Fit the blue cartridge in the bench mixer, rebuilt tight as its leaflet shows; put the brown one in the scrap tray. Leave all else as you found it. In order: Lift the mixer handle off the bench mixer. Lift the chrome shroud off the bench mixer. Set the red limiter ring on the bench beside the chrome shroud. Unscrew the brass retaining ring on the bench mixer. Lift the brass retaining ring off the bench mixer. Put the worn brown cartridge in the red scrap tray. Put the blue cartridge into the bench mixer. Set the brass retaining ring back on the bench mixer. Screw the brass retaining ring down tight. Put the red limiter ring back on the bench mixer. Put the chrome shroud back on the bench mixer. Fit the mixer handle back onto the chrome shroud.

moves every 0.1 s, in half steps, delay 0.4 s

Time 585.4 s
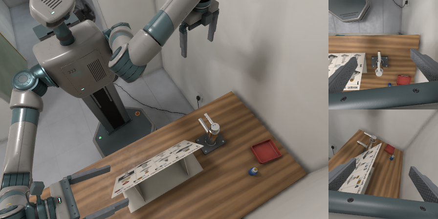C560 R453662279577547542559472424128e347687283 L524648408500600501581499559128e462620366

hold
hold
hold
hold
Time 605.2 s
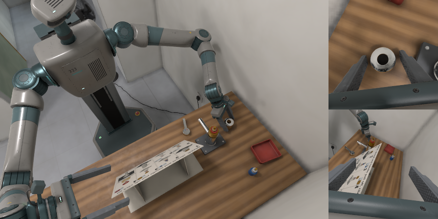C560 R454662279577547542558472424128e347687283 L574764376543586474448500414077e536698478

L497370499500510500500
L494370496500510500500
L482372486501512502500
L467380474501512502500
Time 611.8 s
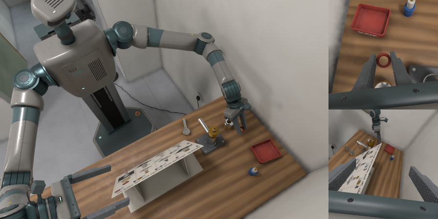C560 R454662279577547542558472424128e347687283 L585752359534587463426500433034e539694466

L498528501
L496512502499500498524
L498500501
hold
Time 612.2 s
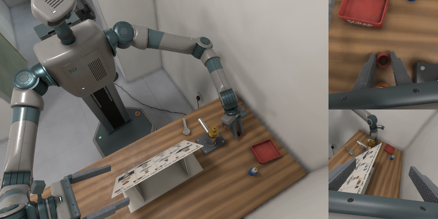C560 R454662279577547542558472424128e347687283 L585768359533587463425500434034e537701466

hold
hold
hold
L497474499503510501513
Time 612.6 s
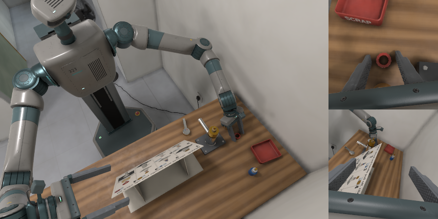C560 R453662279577547542558472424128e347687283 L584770359533586462425500434058e536702466

L495448498504524500500
L493416499511550499500
L489402501515574499500
L487392502520592499500
L487390502520600499500
L486388502521604499500
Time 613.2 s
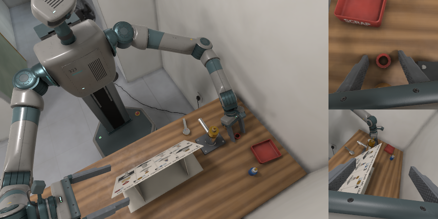C560 R454662279577547542558472424128e347687283 L584767359531587462421501438071e537701466

L485384505521608499500
L483378506523614498500
L477380509525618497500
L465392506526622494500
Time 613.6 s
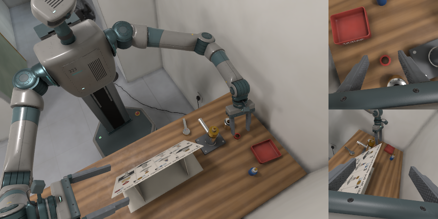C560 R453662279577547542558472424128e347687283 L583750359513591460402506482071e539691464

L438420501523624489500
L414448492518624482500
L394474487514624478500
L384488480508622476500e496484478
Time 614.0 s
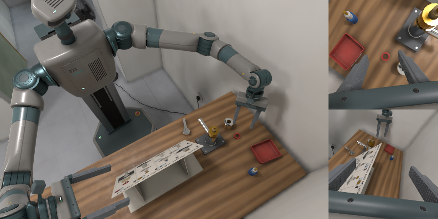C560 R454662279577547542558472424128e347687283 L581731360491595472411505546071e541680450

L381496477505620478500e498478486
L387500477501612479500
L406500481499592485500
L430500485499566489500
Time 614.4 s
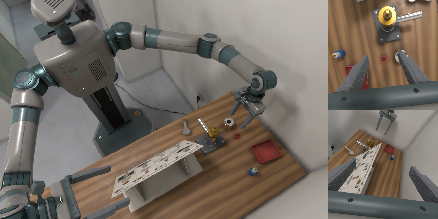C560 R454662279577547542559472424128e347687283 L569720359486599492465502594071e540673439

L461500492499536494500
L481500498499516498500
hold
hold
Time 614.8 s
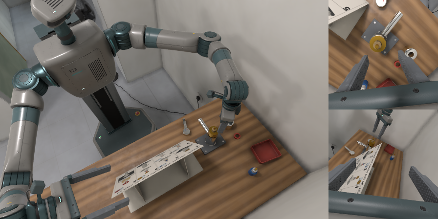C560 R453662279577547542559472424128e347687283 L550720355497600500531501595071e540670438

L498502501
L498524501
L498548501
L498576501
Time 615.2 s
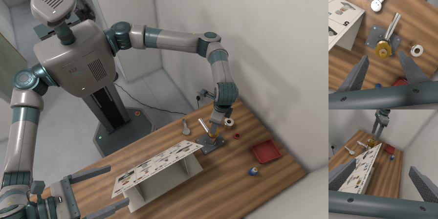C560 R453662279577547542558472424128e347687283 L545720353500600500546500589071e540670437

L498588501
L498580501
L498560501
L498534501
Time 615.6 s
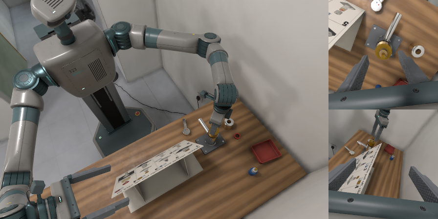C560 R453662279577547542558472424128e347687283 L545723353500600500546500589071e540672437

hold
hold
hold
L499498503500500500460
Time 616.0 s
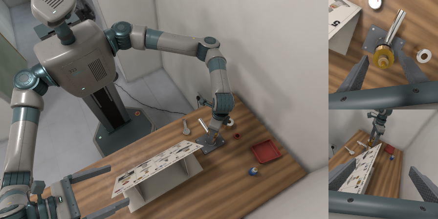C560 R454662279577547542558472424128e347687283 L545737353500600500546500589071e540678438

L499498503500500500460
L498498501500500500460
L498498501500500500460
L498498501500500500490
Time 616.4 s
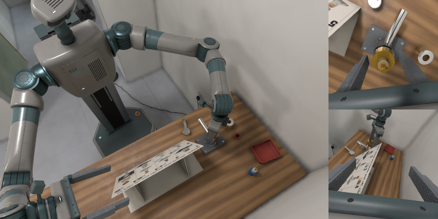C560 R453662279577547542558472424128e347687283 L545739353500600500546500589071e539679438

L498498501500500500490
L498498501500500500490
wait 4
L498498501500456500500
L498498501500412500500
L498498501500376500500
L498498501500368500500
L498498501500366500500
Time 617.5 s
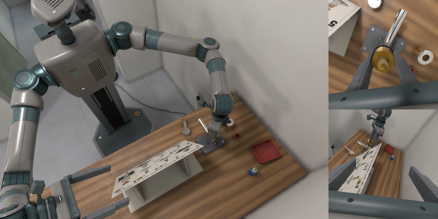C560 R453662279577547542558472424128e347687283 L545739353500600500546500589048e539679438

L498498501500366500500
L498498501500366500500
L498498501500366500500
L498498501500366500500
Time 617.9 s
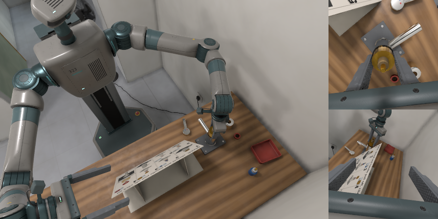C560 R453662279577547542558472424128e347687283 L545739353500600500488500599048e539680438

L498498501500366500500
L498498501500366500500
L498498501500364500500
L498498501500364500500
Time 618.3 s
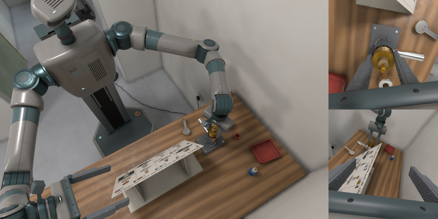C560 R453662279577547542558472424128e347687283 L545739353500600500421500562048e539682438

L498498501500366500500
L498498501500366500500
L498498501500366500500
L498498501500366500500
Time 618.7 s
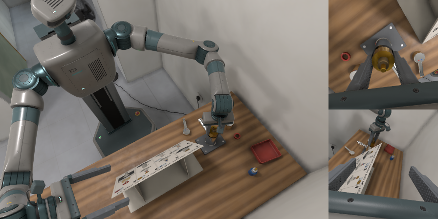C560 R453662279577547542558472424128e347687283 L545739353500600500401500487048e539683438

L498498501500366500500
L498498501500366500500e497506493
L498498501500366500500
L498498501500366500500
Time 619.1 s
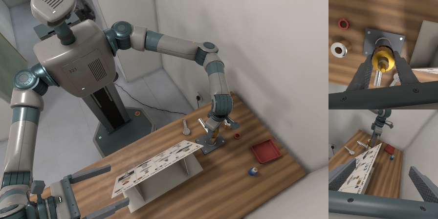C560 R453662279577547542558472424128e347687283 L545739353500600500440500420048e538685438

L498498501500364500500
L498498501500364500500
L498498501500372500500
L498498501500410500500
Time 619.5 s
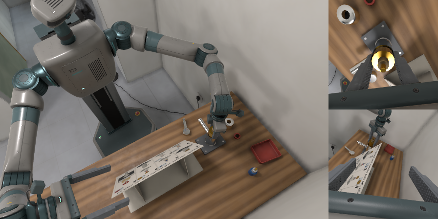C560 R453662279577547542558472424128e347687283 L545739353500600500515500401048e538687437

L498498501500452500500
hold
hold
hold
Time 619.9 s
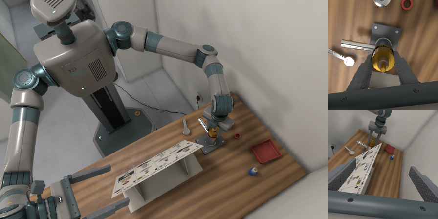C560 R453662279577547542558472424128e347687283 L545739353500600500581500441048e537689436

L498498501500500500511
hold
hold
hold
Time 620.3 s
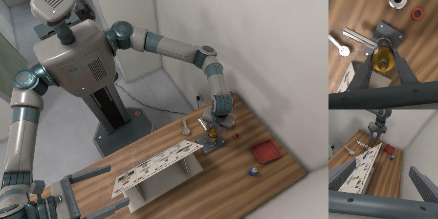C560 R453662279577547542558472424128e347687283 L545739353500600500591500459048e537690436

L499496503500508500500
L499496503500546500500
L499498503500592500500
L498498501500626500500
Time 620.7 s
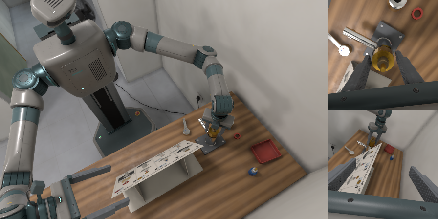C560 R453662279577547542558472424128e347687283 L545739353500600500591500459059e537690436

L498498501498638501500
L498498501498640501500
L497498504500640500500
L497498504499640498500
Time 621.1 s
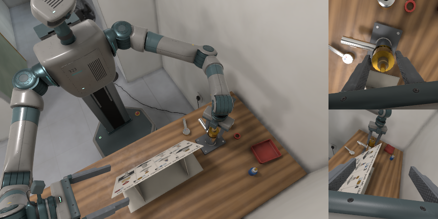C560 R453662279577547542558472424128e347687283 L545739353500600500574500433059e537689436

L498496501500642500500
L498498501500642500500
L498498501500642500500
L498498501500640500500
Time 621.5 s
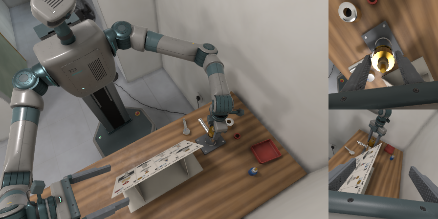C560 R453662279577547542558472424128e347687283 L545739353500600500501500400059e538687437

L498496501498640501500
L498498501498640501500
L499498503500642500500
L499498503500642500500
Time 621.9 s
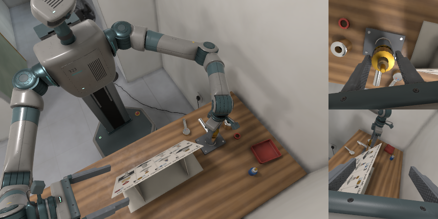C560 R453662279577547542558472424128e347687283 L545739353500600500426500433059e538684437

L499498503500642500500
L498498501500640500500
L498496501500640500500
L498498501500640500500
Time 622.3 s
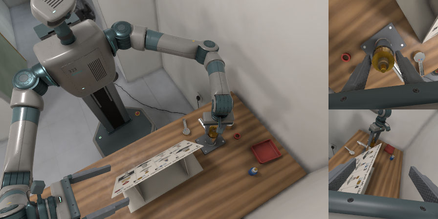C560 R453662279577547542558472424128e347687283 L545739353500600500400500509059e539683438

L496498502500642500500
L496498502500642500500
L498496501500642500500
L499498503500640500500
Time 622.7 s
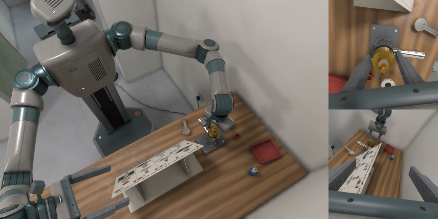C560 R453662279577547542558472424128e347687283 L545739353500600500440500580059e539681438

L499498503500640500500
L499498503500640500500
L498498501500634500500
L498498501500596500500
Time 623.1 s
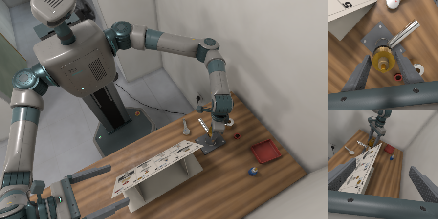C560 R453662279577547542558472424128e347687283 L545739353500600500519500598059e539680438

hold
hold
hold
hold
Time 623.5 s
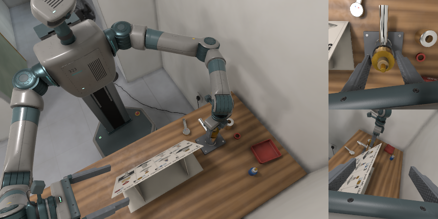C560 R453662279577547542558472424128e347687283 L545739353500600500584500554059e540679438

L498498501500500500460
L498498501500500500460
L498498501500500500460
L498498501500500500490
L498498501500476500490
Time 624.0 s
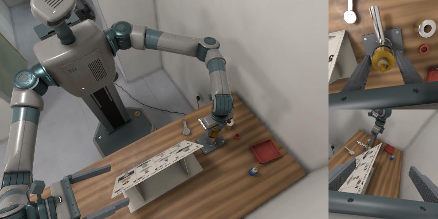C560 R453662279577547542558472424128e347687283 L545739353500600500590500543059e540678438

L498498501500430500490
L498498501500388500500
L498498501500366500500
L498498501500360500500
L498498501500358500500
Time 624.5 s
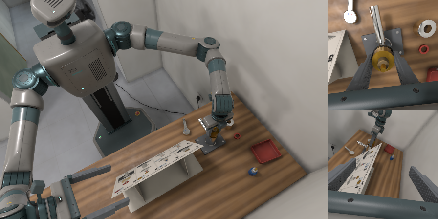C560 R453662279577547542558472424128e347687283 L545739353500600500589500545048e540678438

L498498501500358500500e498502492
L498498501500358500500
L498498501500358500500
L498498501500358500500
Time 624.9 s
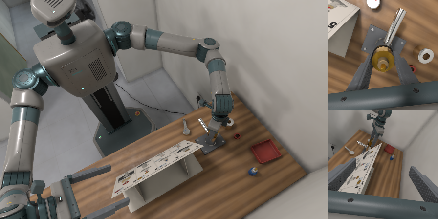C560 R453662279577547542558472424128e347687283 L545739353500600500539500592048e539680438

L498498501500358500500
L498498501500358500500
L498498501500358500500
L498498501500358500500
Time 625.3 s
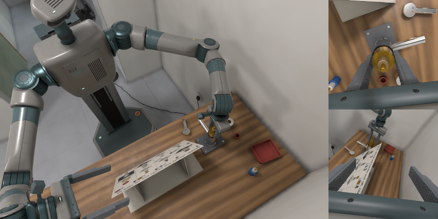C560 R453662279577547542558472424128e347687283 L545739353500600500457500591048e539680438

L498498501500358500500
L498498501500358500500
L498498501500360500500
L498498501500360500500
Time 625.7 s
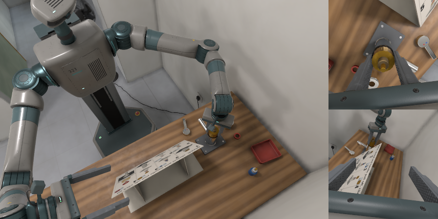C560 R453662279577547542558472424128e347687283 L545739353500600500404500529048e539682438

L498498501500358500500
L498498501500358500500
L498498501500358500500
L498498501500358500500
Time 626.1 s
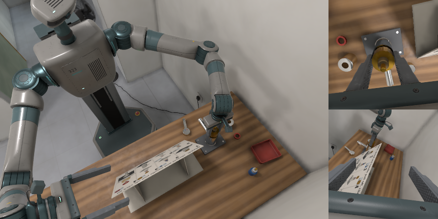C560 R453662279577547542558472424128e347687283 L545739353500600500414500448048e539684438

L498498501500358500500
L498498501500358500500
L498498501500358500500
L498498501500358500500
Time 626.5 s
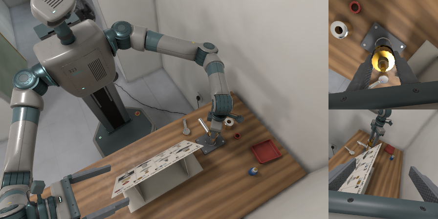C560 R453662279577547542558472424128e347687283 L545739353500600500481500402048e538686437

L498498501500382500500
L498498501500428500500
hold
L498498501500492500500
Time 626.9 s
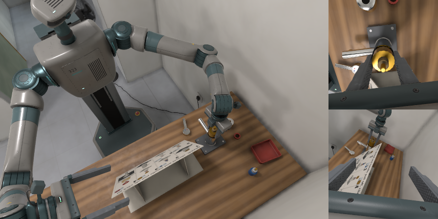C560 R453662279577547542558472424128e347687283 L545739353500600500560500420048e538688437

hold
hold
L498498501500500500511
hold
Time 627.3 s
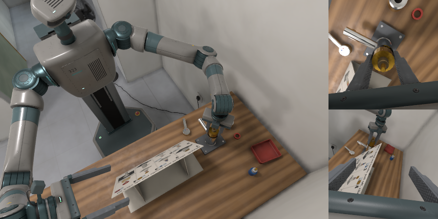C560 R453662279577547542558472424128e347687283 L545739353500600500592500461048e537690436

hold
hold
L497496504500508500500
L499496503500546500500
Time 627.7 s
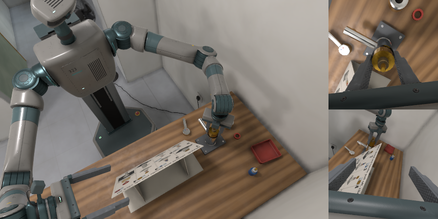C560 R453662279577547542558472424128e347687283 L545739353500600500592500461059e537690436

L499498503500592500500
L498498501500624500500
L498498501500638500500
L498496501500640500500
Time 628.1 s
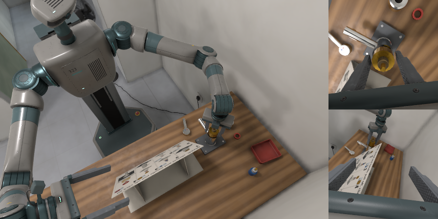C560 R453662279577547542558472424128e347687283 L545738353500600500591500459059e537690436

L499498503498642501500
L499498503498642501500
L499498503498642501500
L498498501500642500500
